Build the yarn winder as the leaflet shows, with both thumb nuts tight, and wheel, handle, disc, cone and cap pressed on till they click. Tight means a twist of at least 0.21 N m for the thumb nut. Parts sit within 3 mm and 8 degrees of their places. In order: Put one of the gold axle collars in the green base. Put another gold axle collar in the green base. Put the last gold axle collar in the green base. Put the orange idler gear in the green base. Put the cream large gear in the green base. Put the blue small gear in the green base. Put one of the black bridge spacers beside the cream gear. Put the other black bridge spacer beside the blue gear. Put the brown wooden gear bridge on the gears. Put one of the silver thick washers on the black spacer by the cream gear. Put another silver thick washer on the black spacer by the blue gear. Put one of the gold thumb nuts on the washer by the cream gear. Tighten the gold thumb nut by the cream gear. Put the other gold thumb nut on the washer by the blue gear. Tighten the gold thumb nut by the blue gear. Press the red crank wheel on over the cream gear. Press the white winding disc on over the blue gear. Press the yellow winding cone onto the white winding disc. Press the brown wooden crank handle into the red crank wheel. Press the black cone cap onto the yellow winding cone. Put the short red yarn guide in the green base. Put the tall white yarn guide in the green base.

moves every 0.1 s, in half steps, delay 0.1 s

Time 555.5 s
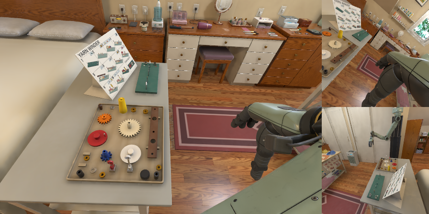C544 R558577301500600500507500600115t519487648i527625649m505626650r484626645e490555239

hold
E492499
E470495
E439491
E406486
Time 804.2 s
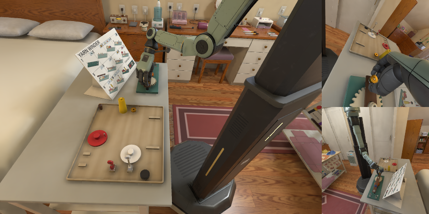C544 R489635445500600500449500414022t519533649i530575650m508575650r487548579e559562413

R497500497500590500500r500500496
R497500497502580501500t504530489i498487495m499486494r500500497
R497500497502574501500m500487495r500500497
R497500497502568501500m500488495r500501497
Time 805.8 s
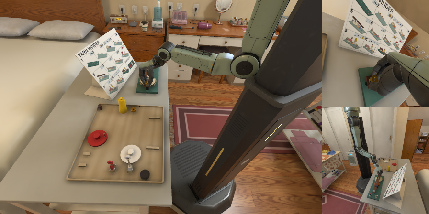C544 R489635445500600499432501573017t518536648i530572649m507572649r487551567e588567386

R496500499500546500500
R494500501503552500500
R494500501501558498500
R494500501500560500500
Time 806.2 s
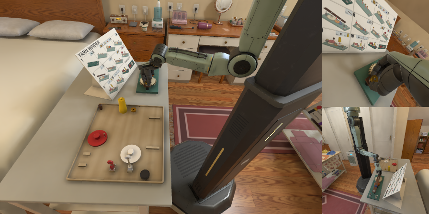C544 R489635445500600500462500593017t518536648i530572649m507573649r487551567e584567389

R494500501500566500500
R494500501501576498500
R494500501501582498500
R494500501500588500500
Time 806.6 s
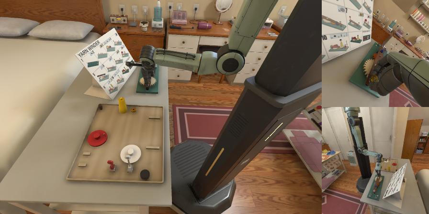C544 R489635445500600500513500599017t518536648i530572649m507573649r487551567e572567393

R496500502500594500500t504523493i499490497m500490496
R495500503500594497500t502510498i499496499m500495499
R495500503500592497500t500499500i499500500m500499500
R496500502498570499500i499500500m500500499
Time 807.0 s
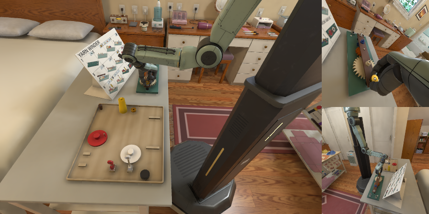C544 R489635445500600500573500568018t518536648i531573649m507573649r487551567e551563399

R496500502500532500500t501499500i500501500m500500499
R497500500500508500500t501499500m500500499
Rt501498500i500502500m500501500
Rt500497500
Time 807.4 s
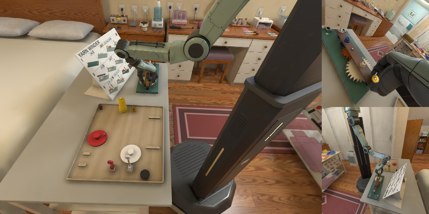C544 R489635445500600500591500541022t518534648i530575650m507576649r487551567e542559403

R497500500500480500500t500497500i500503499m500502500
R497500500500442500500t500497500i500506499m501505500r500498505
R498500499502416501500t501498500i500506500m501506500r500499506
R501500498502408501500i500504501m502504500r500499506
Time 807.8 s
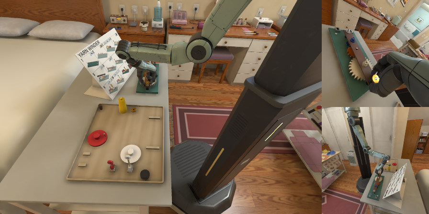C544 R488635445500600499581500559029t518531648i530578649m507580650r487551568e547561400

R501500498502408501500m501501500r500499507
R500500500502412501500r500499506
R500500500502414501500r500499505
R501500498502420501500
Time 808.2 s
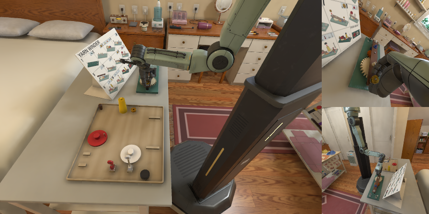C544 R488635445501600499524501597033t519530648i530582650m509583649r487549577e567566394

R503500497500432503500
R501500498500438503500
R500500500500440503500
R500500500500448503500
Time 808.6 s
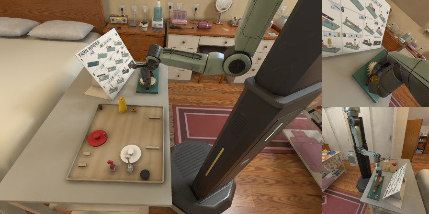C544 R488635445501600499469501595033t519530648i530582650m508583649r487549579e582567390

R503500500500454503500
R503500500500454503500
R501500498500456503500
R500500500500458500500
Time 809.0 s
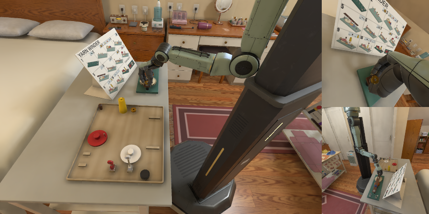C544 R488635445501600500435500576033t519530648i530582650m508583649r487549579e588567387

R502502501500456500500
R502502501499456502500
R503500500500458500500
R500500500500458500500
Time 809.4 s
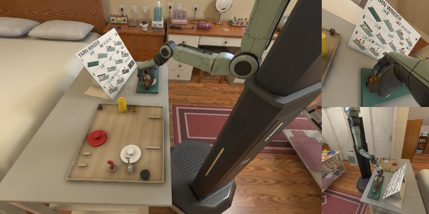C544 R488635444500600500414500551033t519530648i530582650m508583649r487549579e587567386

R500500500500454500500
R500498500500452500500
R500500500500450500500
R502500501500450500500
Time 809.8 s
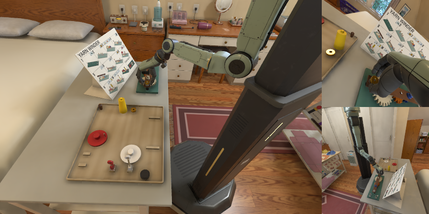C544 R489635444500600500402500518033t519530648i530582650m508583649r487549579e583567388

R502500501498444499500
R502500501498436499500
R502500501498430499500
R502500501498422499500
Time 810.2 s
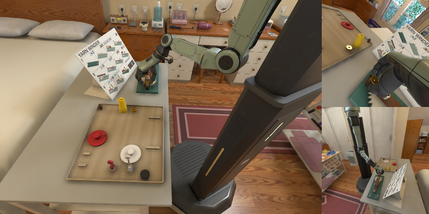C544 R489635444500600501403500474033t519530648i530582650m508583649r487549579e576567395

R500500503498414499500
R500500503500410497500t500502500i500497500m500498500
R502500501500406497500t501501500i500499500m500499500
R502500501500402497500t500499500m500500501
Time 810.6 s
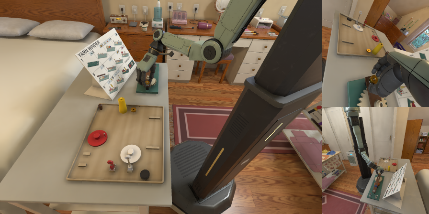C544 R489635445499600501438500422033t519530648i530582650m508582649r487549579e562564410

R502500501500404497500t500502500i500498500m500498500
R500498500500424497500t500505500i500495500m500495500
R500498500500494497500t500509501
R500500500500562497500t500503500i500495500m500495500
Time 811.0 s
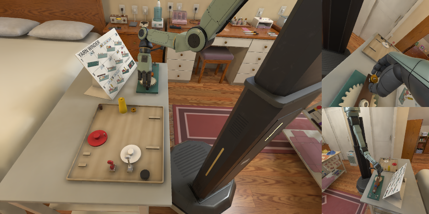C544 R489635445499600500501500400028t519532648i530579650m508580650r487549579e547557420

R504500498500592497500t500497500i501500500m500495500
R503500497501600498500t501504499i500498500m500499500
R500502497500598500500t502517496i499493498m499496498r500500498
R500502497500594500500t503529491i498488496m499490495r500500496
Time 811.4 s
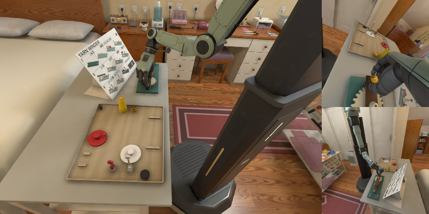C544 R489635445500600500445500416024t519533649i531576650m509575650r487549579e559563412

R500502497500588500500t505534488i498486495m499487494
R498500496502580501500r500500496
R497500495502574501500m499487494r500500497
R495500496502568501500r500500497
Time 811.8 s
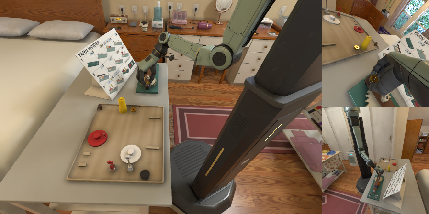C544 R489635445501600499405501468019t517536648i531573649m508574649r487549575e574567397

R495500496502560501500r500501497
R494500498502554501500m500488495r500501497
R494500498500552503500
R496500499502550501500t508531489i498490496r500501497
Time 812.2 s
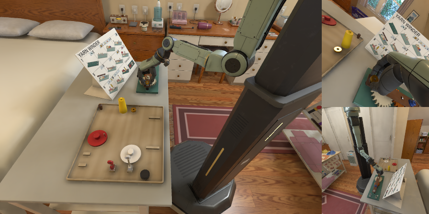C544 R489635445501600499401501513018t516536648i531572649m507574649r487550571e582567389

R496500499502546501500
R496500499502544501500t509529490m500488495r500501498
R494500498502544501500r500501498
R494500498502544501500i498490497
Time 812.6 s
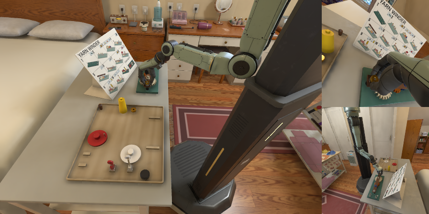C544 R489635445501600499412501547018t516536648i531572649m508575649r487551568e587567386

R494500498502544501500t508530490m499488495
R496500499500546500500
R494500501500546500500
R494500501502546501500
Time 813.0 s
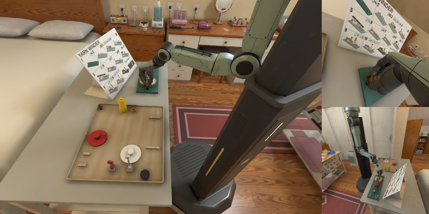C544 R489635445501600499433501574018t518536648i530572649m508575649r487551567e588567386

R494500501502548501500t506528490
R494500501502554501500
R494500501500558500500
R493500502500562500500
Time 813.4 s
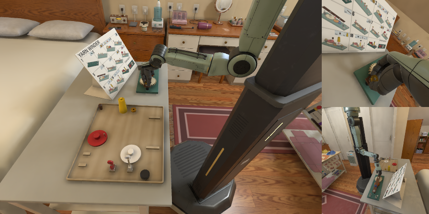C544 R489635445500600500464500593018t519536648i530573649m508575649r487551567e584567389

R493500502500570500500
R493500502500578500500
R495500503501584498500
R495500503501590498500
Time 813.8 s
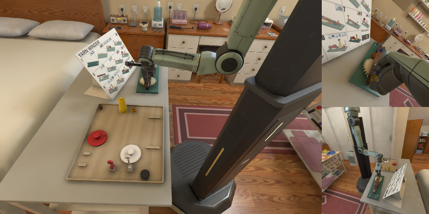C544 R489635445500600499516501599018t519537648i530573649m508575649r487551567e571567393

R495500503500592500500t504521494i499493498m500491497
R496500502500592500500t501507498i500497499m500497499
R497500503501592498500t500499500i500500499m500499500
R497500503500564497500i499500500m500500499
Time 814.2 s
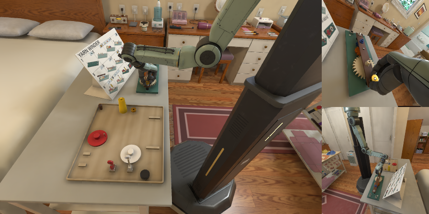C544 R489635445499600500575501566019t519537648i531573650m508576649r487551567e550562399

R497500503498526499500t501499500i499501500
R497498500500506500500t501499500i500501500m500500499
Rt501497500i500503500m500501500
Rt500498500i500502500
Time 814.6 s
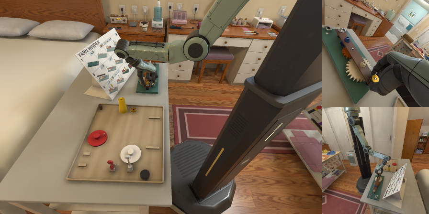C544 R489635445500600500591500542023t519535649i530575649m508578649r487551567e542559403

R499500502500472500500t500495500i500505500m500504500r500499502
R499502502500436500500t500497500i500505500m500505500r500498506
R500502497502414501500r500498509
R503498497502408501500m500501500r500498508
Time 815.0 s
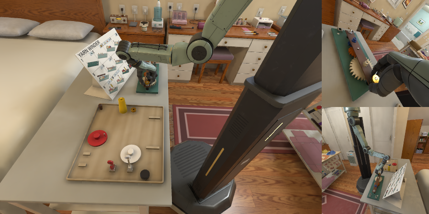C544 R488635446500600499579500562031t519530649i530580649m508582649r487550569e548561400

R501498498502408501500r500499506
R500500500502410501500r500500504
R501502498502414501500
R501500498500422503500
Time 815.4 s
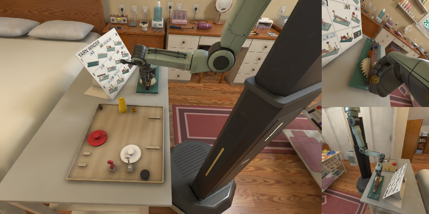C544 R488635445501600499521501598033t519530648i530582649m508583649r487548578e568566394

R501500498500432503500r500500501
R501500498502438504500
R501500498502442504500
R500498500502448501500
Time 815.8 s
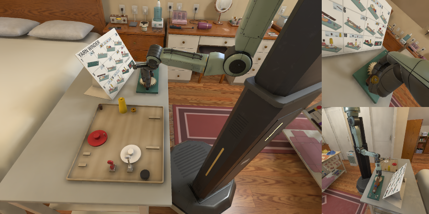C544 R488635445501600499467501594033t519530649i530582649m508583649r487549580e582567390

R502500501500454500500
R503502500499456502500
R501500498500456503500
R500498500500456503500
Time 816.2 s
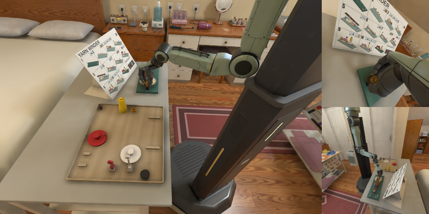C544 R488635445501600500435501576033t519530649i530582649m508583649r487549580e587567387

R502500501500456500500
R503500500500456500500
R500500500500458500500
R500500500500458500500
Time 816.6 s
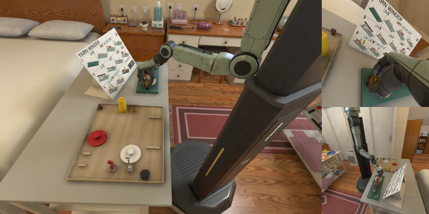C544 R488635444500600500413500549033t519530649i530582649m508583649r487549580e587567386

R502500501499454502500
R502500501499450502500
R502500501500450500500
R500500500500450500500
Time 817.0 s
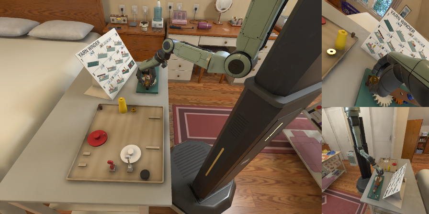C544 R489635444500600500401500516033t519530649i530582649m508583649r487549580e583567388

R501502498498442499500
R502500501498434499500
R500500503501430498500
R502500501500422497500
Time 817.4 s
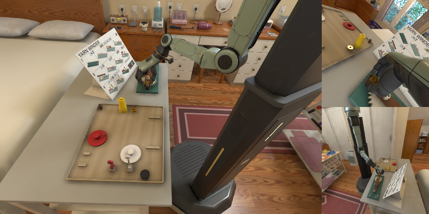C544 R489635444499600500404499472033t519530649i530582649m508583649r487549580e575567396

R502500501500414497500i500502500m500501500
R500500503498408499500t500503500i500498500m500497500
R502500501500404497500i500499500m500499500
R502500501500402497500t500501500i500501500m500500501
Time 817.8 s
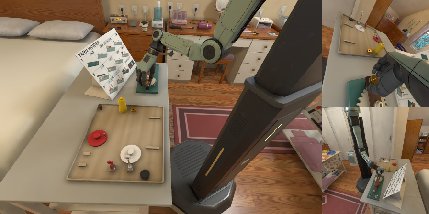C544 R489635444499600501441500420033t519530649i530582649m508583649r487549580e561563410

R502500501500404497500t500503500i500498500m500498500
R500498503500434497500t500504500i500495500m500494500
R500498500498510496500i500491500m500495500
R503500497501572496500t500501500i500497500m500496500
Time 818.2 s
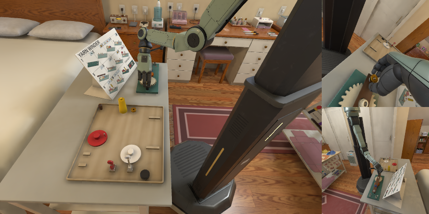C544 R489635445498600500502500400027t519534649i530579650m508580650r487549580e546557420

R504500498501594498500t500499500i500502500m500496500
R503500497500598500500t501505499i500498500m500498500
R500502497500598500500t502517495i499492498m500494497r500500497
R497502497500594500500t503528491i498486496m499489495r500500496
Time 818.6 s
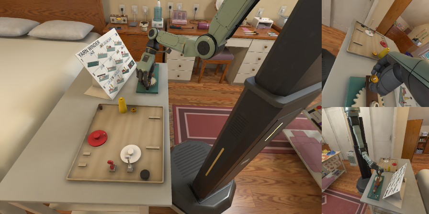C544 R489635445500600500443500418023t519534649i531577650m508575650r487549580e560563411

R498502496502586501500t505531489i498486495m499488494
R498500496502578501500t505531489r500500497
R498500496502574501500m500490496r500500497
R497500497502566501500t506531489r500500497
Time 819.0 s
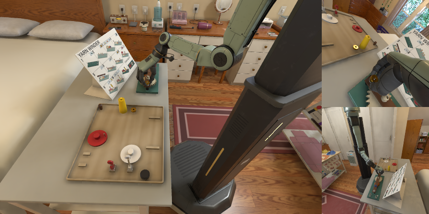C544 R489635445501600500405501470018t517536648i530574649m507573648r487549576e574567397

R495500496502556501500i498487496r500500497
R495500496502552501500r500501497
R497500497502550501500
R495500496502548501500r500501497
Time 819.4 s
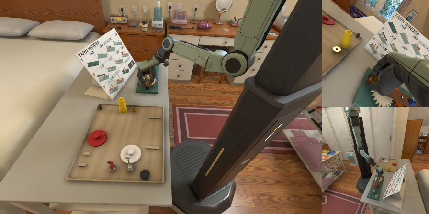C544 R489635445501600500401501515018t516536648i531573649m508573649r487549572e582567388

R495500496502546501500t507530490r500501497
R495500496502544501500
R494500498500544500500t508528490i498489496m499490496r500501498
R494500498500544500500t508527491m499491496r500501499
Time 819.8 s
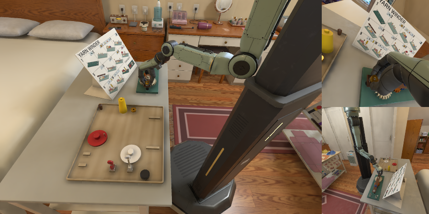C544 R489635445501600500412501548018t516536648i531573649m508573649r487550568e587567386

R494500498502544501500
R494500498502544501500
R494500498502546501500t508527491
R493500499502546501500
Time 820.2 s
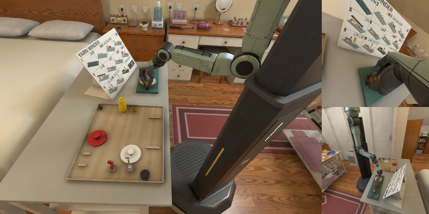C544 R489635445500600500433501574018t516536648i530574649m507573649r487551567e588567386

R493500499500548500500
R493500499500554500500t508528490i498487496
R493500499502560501500
R492500501500562500500
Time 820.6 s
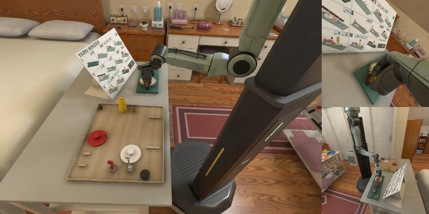C544 R489635445500600499465501594018t517536648i530574649m507573649r487551567e584567389

R492500501500568500500
R493500502501578498500
R492500504501584498500
R492500504500590500500
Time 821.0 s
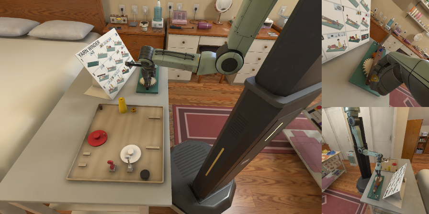C544 R489635445500600500518500598018t517537648i530574650m507573649r487551567e571567393

R493500505500594500500t505520494i499490497m500493497
R493500505498594499500t502506499i500497499m500498499
R495500503500590497500t500499500i500501500m500501500
R496500505501560498500
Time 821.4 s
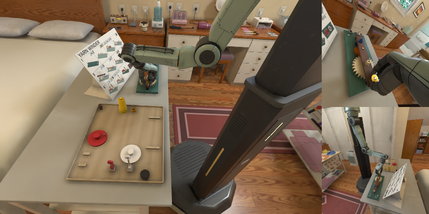C544 R489635445499600500577501564019t517536648i530575650m507574649r487551567e550562399

Rt501499500
R499498502500504500500t501499500i500501500m500500499
Rt501498500i500502500m500501500
Ri500502500
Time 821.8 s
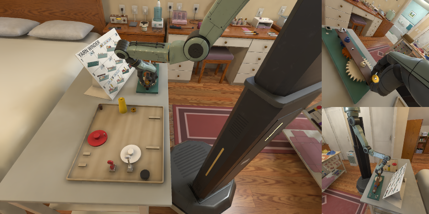C544 R489635445500600500591500542023t517534648i530576650m507576649r487551567e542559403

hold
R499500502
R499500502m500500499
R499500502m500499499
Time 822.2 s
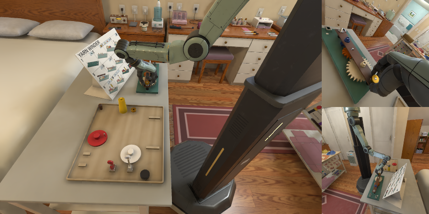C544 R489635445500600500591500542026t517533648i530578650m507578649r487551567e542559403

hold
hold
R500500500500462500500t501497500i500503500m500502500r500499502
R498500499500424500500i500504500m501504500r500499506
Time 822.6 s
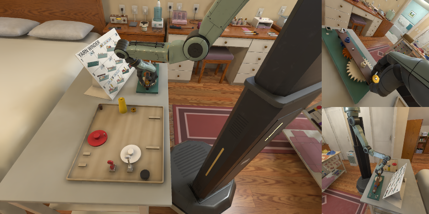C544 R488635446500600500589500545026t517533648i530578650m507578649r487551567e542559403

R500500497500410500500t502498500m501504500r500498509
R500500497502406501500m502504501r500498508
R501500498502406501500m501501501r500499506
R501500498502412501500m500500501
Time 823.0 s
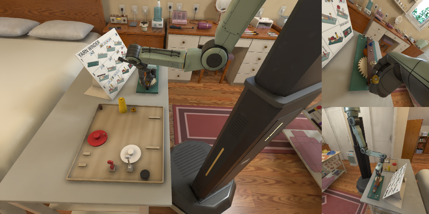C544 R488635445501600499540500592033t519530648i530582650m508583649r487549577e559565396

R501500498502416501500r500500502
R501500498500426503500
R501500498500434503500
R501500498502438501500
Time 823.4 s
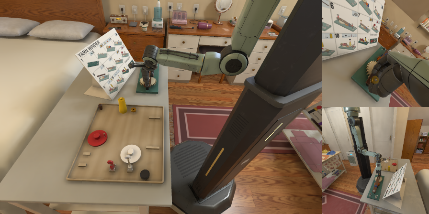C544 R488635445501600499481501598033t519530648i530582650m508583650r487549579e577567391

R501500498500444503500
R500500500500450503500
R500500500500454503500
R503502500500454500500
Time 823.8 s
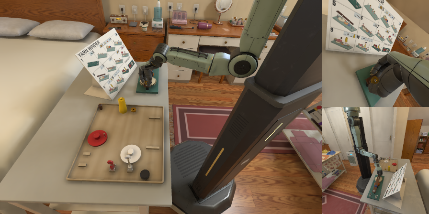C544 R488635445501600500443500582033t519530648i530582650m508583650r487549579e586567388

R503502500500456500500t500500501
R501500498499458502500
R500500500499458502500
R502500501500456500500
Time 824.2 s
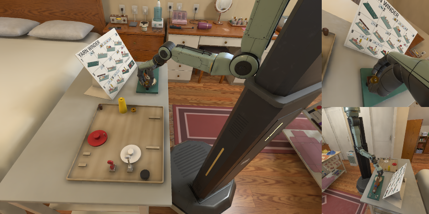C544 R488635445501600500419501558033t519530649i530582650m508583650r487549579e588567386

R502500501500456500500
R500500500499456502500
R500500500499454502500
R502500501500452500500
